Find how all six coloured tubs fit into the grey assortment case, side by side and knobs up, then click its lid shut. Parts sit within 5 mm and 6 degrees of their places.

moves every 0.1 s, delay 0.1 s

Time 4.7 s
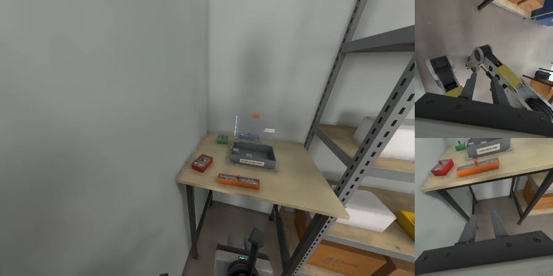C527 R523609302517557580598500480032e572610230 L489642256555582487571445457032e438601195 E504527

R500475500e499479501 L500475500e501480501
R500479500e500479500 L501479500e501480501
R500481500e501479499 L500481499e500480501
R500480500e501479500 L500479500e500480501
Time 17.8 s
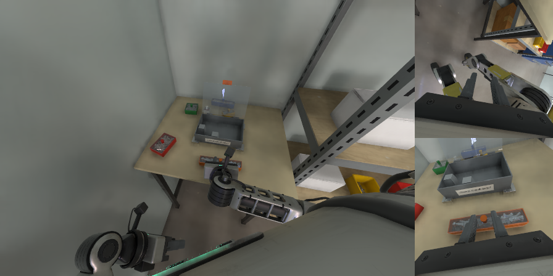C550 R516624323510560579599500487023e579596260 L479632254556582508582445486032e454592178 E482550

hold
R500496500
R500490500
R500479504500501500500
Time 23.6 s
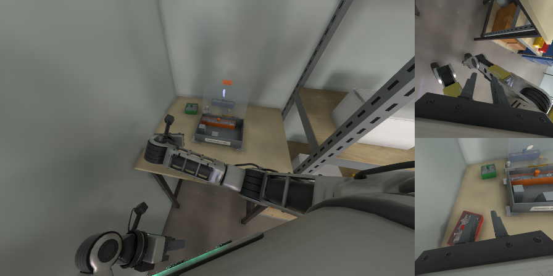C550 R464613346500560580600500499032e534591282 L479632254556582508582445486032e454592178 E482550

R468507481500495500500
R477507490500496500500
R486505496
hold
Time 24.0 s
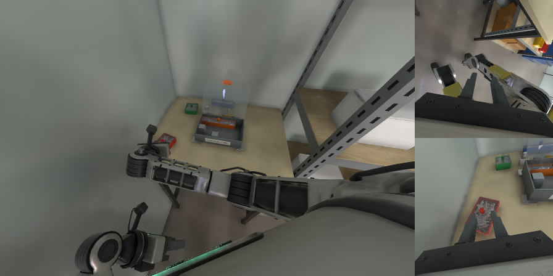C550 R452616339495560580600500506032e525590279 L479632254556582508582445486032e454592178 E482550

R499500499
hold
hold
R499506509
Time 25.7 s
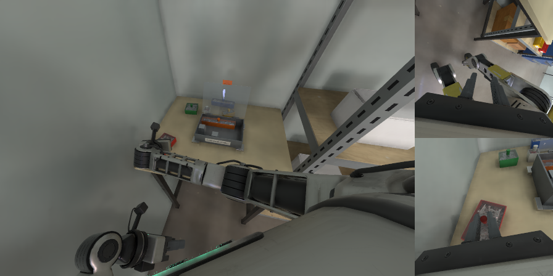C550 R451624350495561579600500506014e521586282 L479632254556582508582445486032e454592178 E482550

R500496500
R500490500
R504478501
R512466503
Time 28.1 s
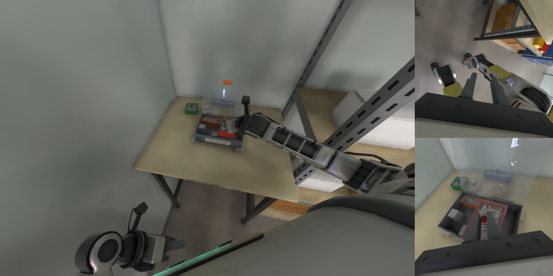C550 R526608363475561575595500532014e598578279 L479632254556582508582445486032e454592178 E482550

R499509500
R500513499
R500514499
R500515499
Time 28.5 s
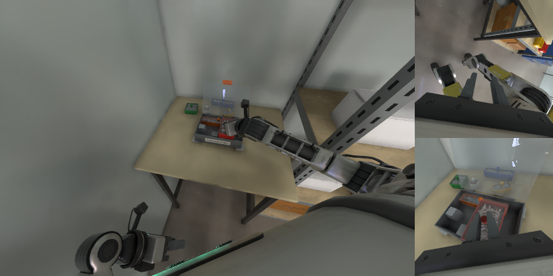C550 R526612363474560576595500532014e598579278 L479632254556582508582445486032e454592178 E482550

R500516500
R500516500
R500515500
R500511499
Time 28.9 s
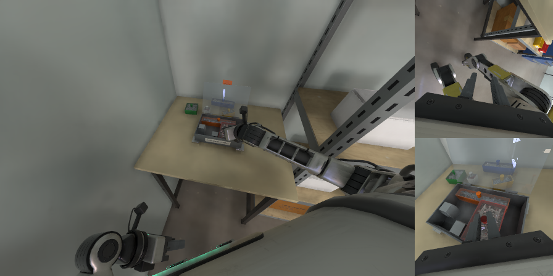C550 R526619363474560576595500532014e596581276 L479632254556582508582445486032e454592178 E482550

R500507499
hold
hold
R500499500
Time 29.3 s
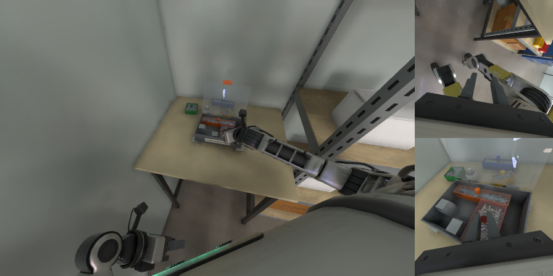C550 R526622363474560576595500532014e595582275 L479632254556582508582445486032e454592178 E482550

hold
R500500500500500500518
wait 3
R501500500
R500494500
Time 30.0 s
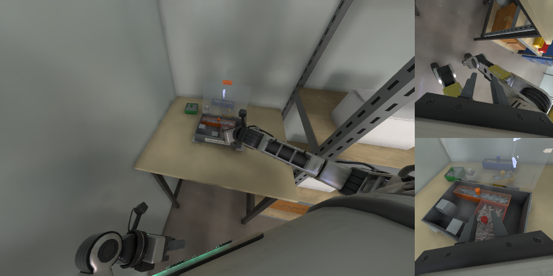C550 R526622363474560576595500532032e595582276 L479632254556582508582445486032e454592178 E482550

R499486499499500500500
R497476494497500499500e503494506
R494468488495500498500
R488465480493501498500
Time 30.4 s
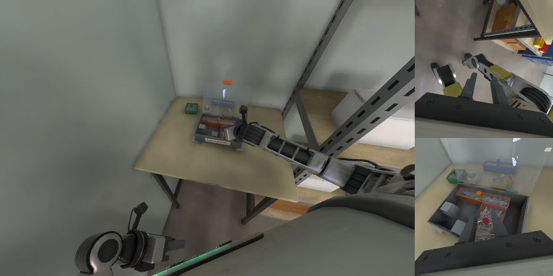C550 R525616362474562574595500532032e597580277 L479632254556582508582445486032e454592178 E482550

R484466473492501497500
R482468469492501497500
R481470468492501497500
R480472467492501497500
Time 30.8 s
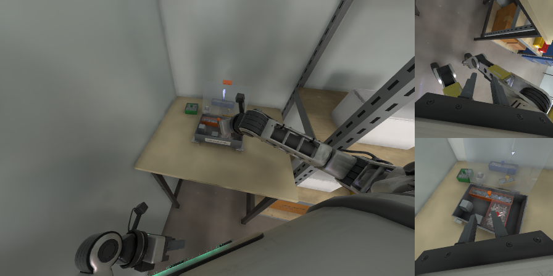C550 R519602351478570568595500531032e595578283 L479632254556582508582445486032e454592178 E482550

R481475468492501497500
R484479472493501498500
R488484478495501498500e476506510
R493492488497500499500
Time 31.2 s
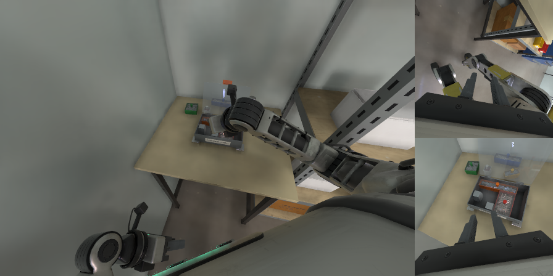C550 R511591338481578560595500530032e585580290 L479632254556582508582445486032e454592178 E482550

hold
R500500500
hold
B500500501
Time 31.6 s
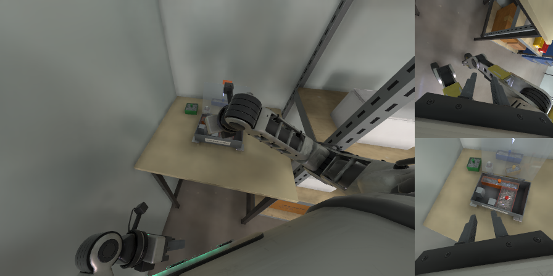C550 R510589335482580558595500530032e581581291 L479632254556582508582445486032e454592178 E482550

B503500508
B509500522
R499500501 B516501538
B522501551
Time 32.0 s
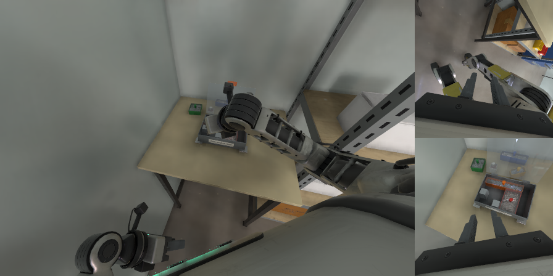C550 R509589335482579558595500530032e582581289 L478632254556582508582445486032e453592178 E482550

R498501501 B526501562
B528501569
R499500500 B529502571
B529502570
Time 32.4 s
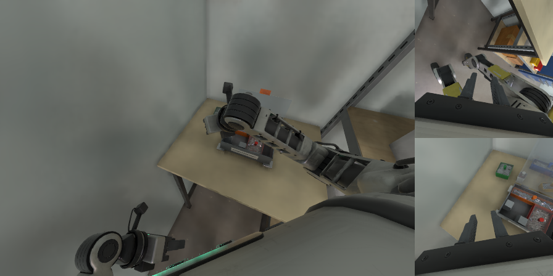C550 R509589335482579558595500530032e583581287 L479632254556582508582445486032e453592178 E482550

B527502565
B523501556
B518501544
B512501529
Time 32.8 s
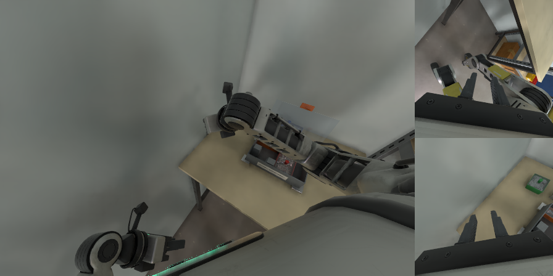C550 R509589335482580558595500530032e582581289 L479632254556582508582445486032e453592178 E482550

R501500499 B506500514
R502500499
hold
hold
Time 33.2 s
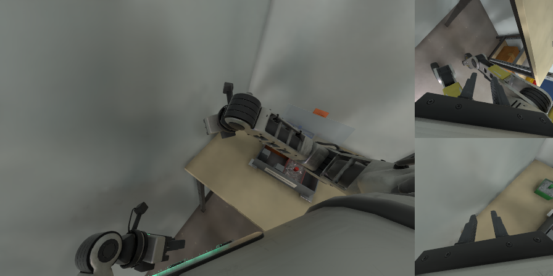C550 R509589335482580558595500530032e580581291 L479632254556582508582445486032e454592178 E482550

hold
hold
hold
R504500500494500501500
R507500499489500503500
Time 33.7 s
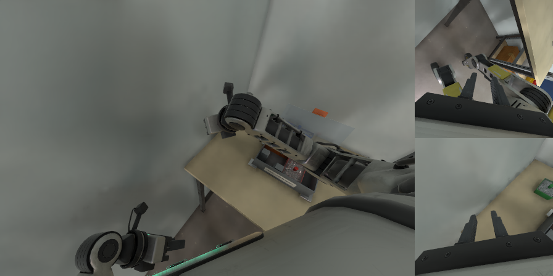C550 R509589335482579558595500530032e581581291 L479632254556582508582445486032e454592178 E482550

R509497497485501504500
R510493494482501503500e507486511
R509486492481503502500e508477520
R509483491482505500500e505474522
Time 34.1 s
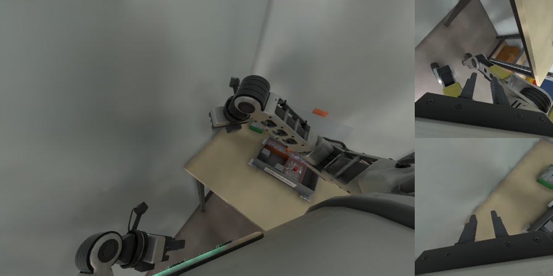C550 R513588333478589540595511528032e583578293 L479632254556582508582445486032e454592178 E482550

R507484490485508497500e498477522
R507487491488511493500e494476522
R507494495493513489500e496473521
R508501500498514488500e500471518
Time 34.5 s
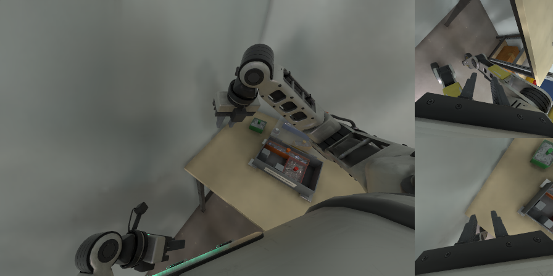C550 R516581330485596522598512514032e583568303 L479632254556582508582445486032e454592178 E482550

R510508505501514488500e501474514
R511511509504514488500e500477512
R511513512506514488500e498481510
R512515513508514489500e498486507
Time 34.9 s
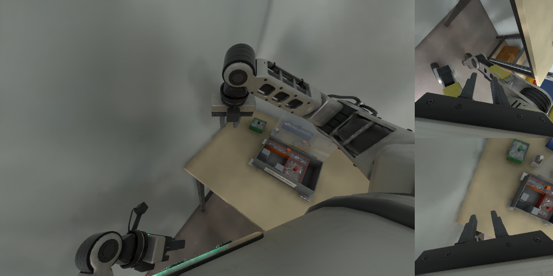C550 R520583331507597523600494492032e583556309 L479632254556582508582445486032e454592178 E482550

R514517515509513490500e499488505
R517518517510513491500e501488504
R519518520512512492500e503488503
R520519521513511493500e503489502
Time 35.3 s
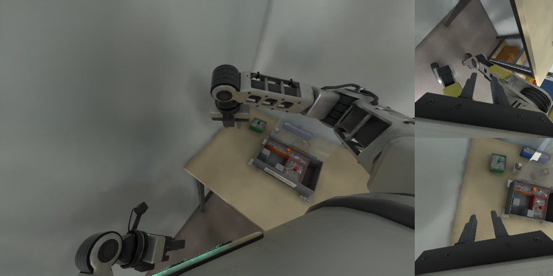C550 R527591338528591531594481471032e582550312 L479632254556582508582445486032e454592178 E482550

R523520523514511493500e503489502
R526521525514511494500e504494500
R530522527515510495500
R533522529516508496500
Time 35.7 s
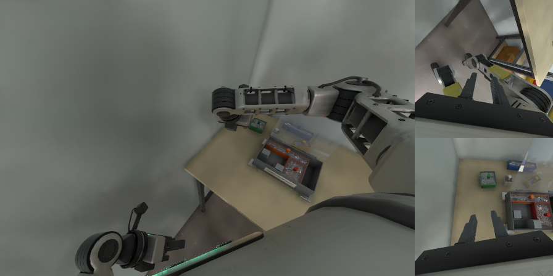C550 R537599347543580542585480451032e584547312 L479633254556582508582445486032e454592178 E482550

R536522531517506497500
R538523532516505498500
R536522531515503500500
R534520529513502501500
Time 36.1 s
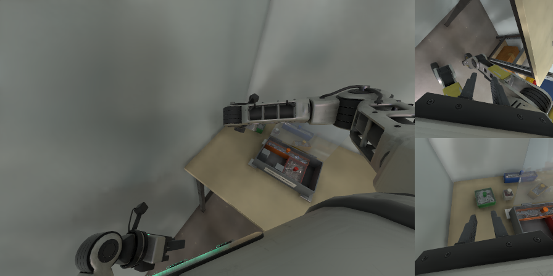C550 R552609360553565554578488439032e588550309 L479633254556582508582445486032e454592178 E482550

R527516523509500502500
R519512516506499502500
R509506508
R503502502
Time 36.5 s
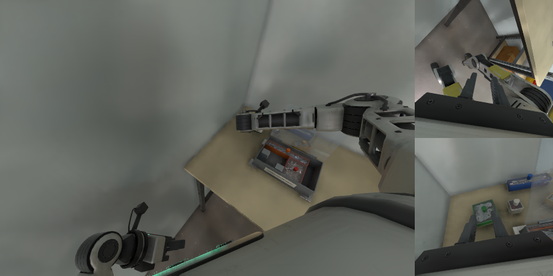C550 R564616370552558563577499437032e592552305 L479633254556582508582445486032e454592178 E482550

hold
hold
R504506506
R509511513500499500500
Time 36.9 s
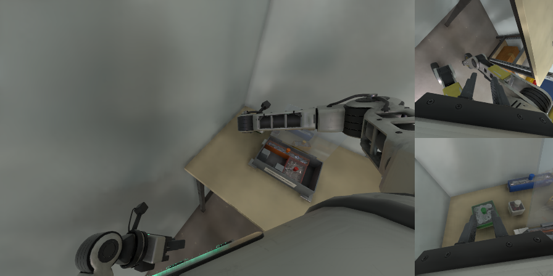C550 R565617371552557563578500437032e593552305 L479633254556582508582445486032e454592178 E482550

R511514515
R511512514
R508509511500499501500
R505506508
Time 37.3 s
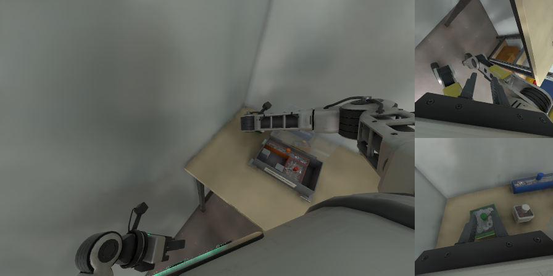C550 R570622377551557564578500437032e592554305 L479633254556582508582445486032e454592178 E482550

R503503504
R501501501
hold
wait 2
R500500500500500500468
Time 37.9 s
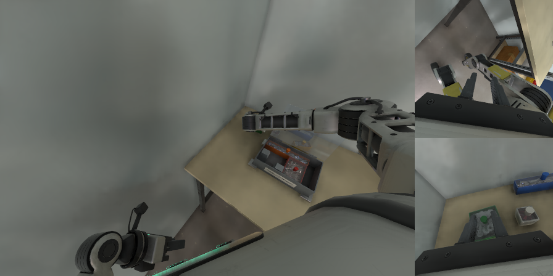C550 R571624379550558564578500438032e592554305 L479633254556582508582445486032e454592178 E482550

hold
hold
hold
R500499500
R500493500
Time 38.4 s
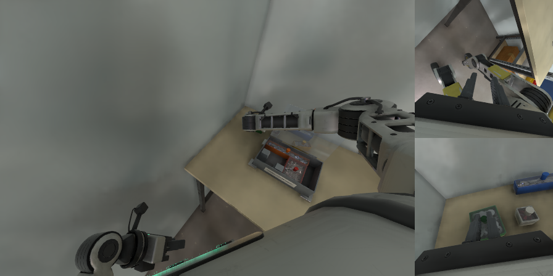C550 R571624379551558564578500438014e592554305 L479633254556582508582445486032e454592178 E482550

R499485498501499500500
R493476490501497500500
R487470479500495499500
R482469468500494499500
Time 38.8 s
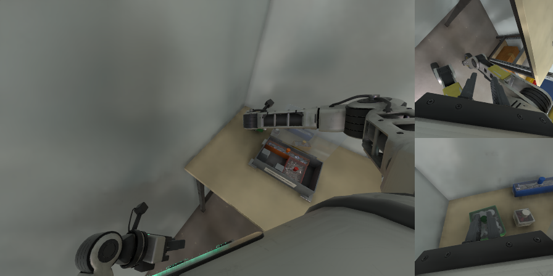C550 R570618377549558565580501440014e595551304 L479633254556582508582445486032e454592178 E482550

R479471461500494500500
R480475456500496500500
R485480453500498500500
R498486451
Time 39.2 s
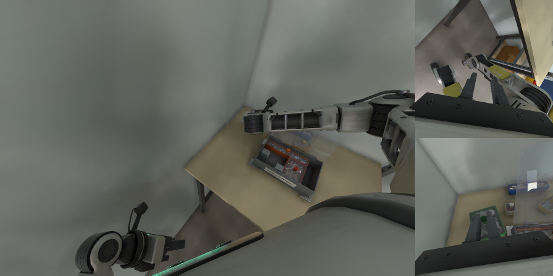C550 R562606361544558569585500447014e601547301 L479633254556582508582445486032e454592178 E482550

R512492450501502500500
R525498452501506500500
R533502456500509499500
R535506461499510499500
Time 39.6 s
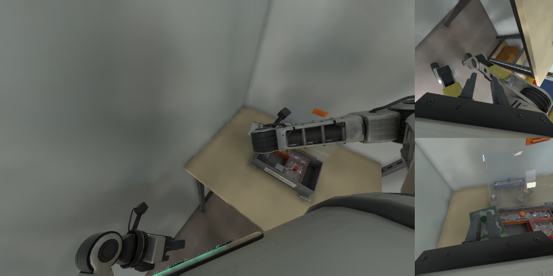C550 R565602340545557568583501444014e607546294 L479633254556582508582445486032e454592178 E482550

R533509466500511500500
R523512477500510500500
R511513488500507500500
R503509496500504500500
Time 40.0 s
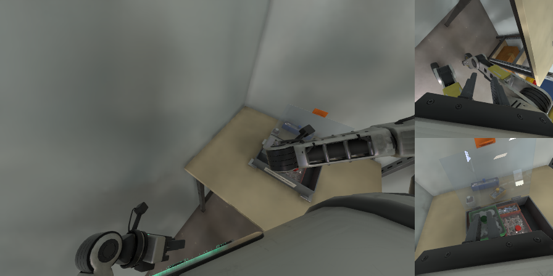C550 R577606326555557561574501433014e613545287 L479633254556582508582445486032e454592178 E482550

hold
hold
hold
R500502501
R500505501499500499500
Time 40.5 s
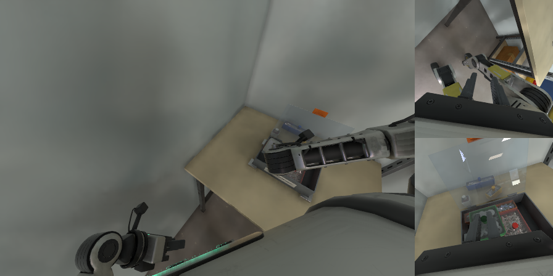C550 R578608325557558559572501430014e612546288 L479633254556582508582445486032e454592178 E482550

R500512501e495503506
R500517500
R500518501
R500518500
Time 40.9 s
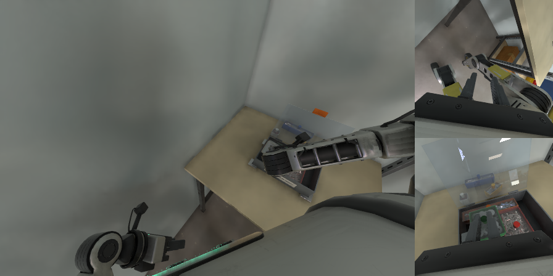C550 R578613325557557558572499430014e611548289 L479632254556582508582445486032e454592178 E482550

R500516499
R500515499
R500512500
R500508499
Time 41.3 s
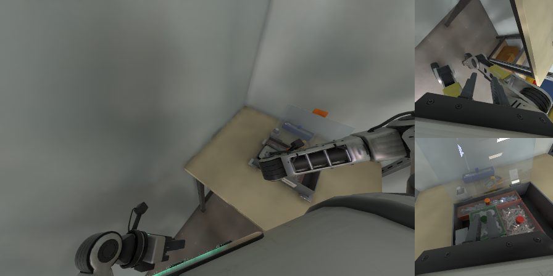C550 R578620325557558558572500430014e609551290 L479632254556582508582445486032e454592178 E482550

R500503499
hold
hold
R500500500500500500518
hold
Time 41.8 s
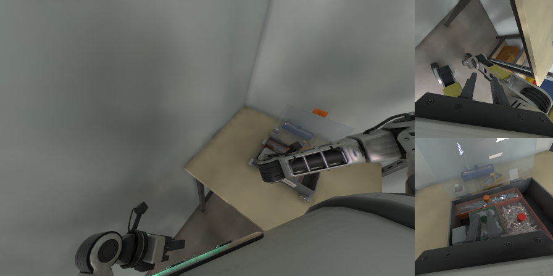C550 R578622325557558558572500430014e608552291 L479632254556582508582445486032e454592178 E482550

hold
hold
R500497500
R500490500
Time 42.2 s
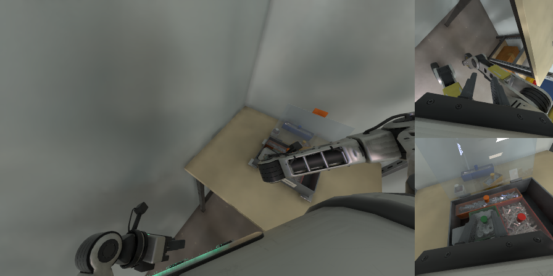C550 R578622325557558558572500430032e608552291 L479632254556582508582445486032e454592178 E482550

R500482500
R500475500
R500468500
R500461502
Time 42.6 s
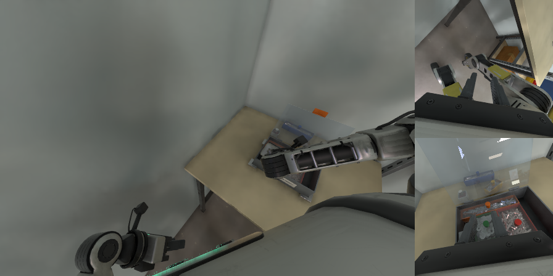C550 R578613325557558558572500430032e610549289 L479632254556582508582445486032e454592178 E482550

R502458508
R503457518
R505457522499502501500
R508456520498505503500
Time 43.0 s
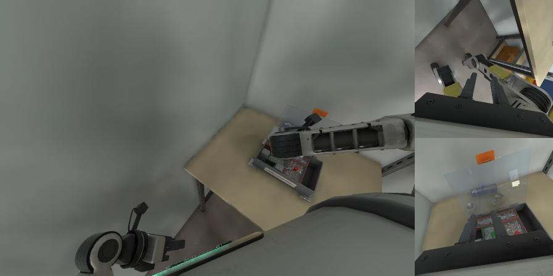C550 R579595330557558558572500430032e615541286 L479632254556582508582445486032e454592178 E482550

R513455514497508505500
R518455507496509506500
R523461508496509507500
R527470517496509507500
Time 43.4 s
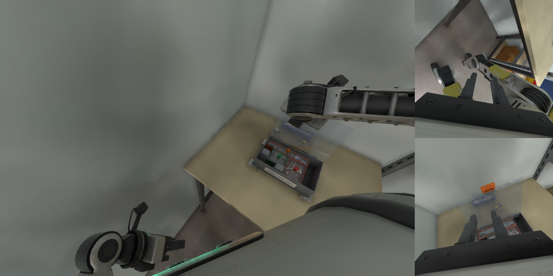C550 R586576335558565548563501422032e619532281 L479632254556582508582445486032e454592178 E482550

R530482527495509507500
R532493534495509506500
R533504535496510506500
R532513534496510506500
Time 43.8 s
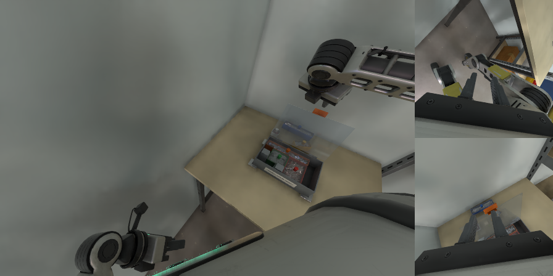C550 R599570347557574535552501414032e621529278 L479632254556582508582445486032e454592178 E482550

R528523529496509506500
R523532522496508506500
R517534514497507505500
R510530508498505504500e496502508
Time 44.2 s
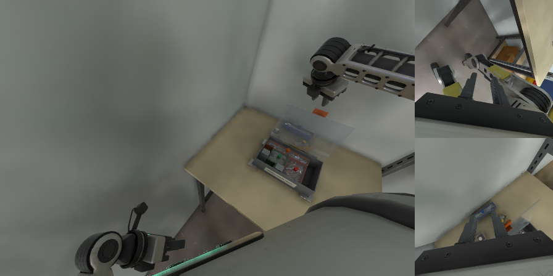C550 R611580358553582523539500408032e618531283 L479632254556582508582445486032e454592178 E482550

R504520503499503502500
R501508501
hold
R500501500500500500500
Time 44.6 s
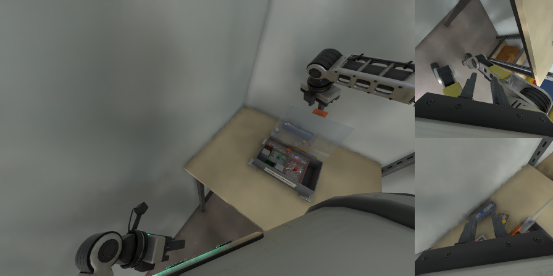C550 R613587360551584520536500407032e617532285 L479633254556582508582445486032e454592178 E482550

hold
R499498493500501500468
R497494481
R493490474500500501500
R486489474
